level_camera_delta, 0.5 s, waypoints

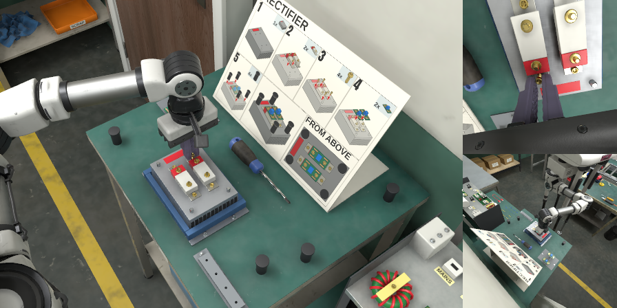R -85 822 622, -1 100 0, -83 0 -56, 8. Base. Camera 906, 0 80 60, 100 0 0

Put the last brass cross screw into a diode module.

R498503499500500500492 B500500500
